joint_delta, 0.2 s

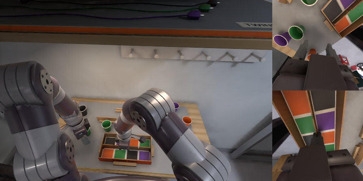R joints -46 32 22 103 0 23 -44, 318 78 50, 0 0 -100, 100 0 0, 2. L joints 21 23 -3 138 0 21 -76, 324 288 129, 0 0 -100, -82 -57 0, 62. Torso joints 706. Base. Camera 24 7 766, 72 4 -70, 6 -100 0

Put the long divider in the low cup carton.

R500501499499500502500522 L531517496471500516469500 B500500500
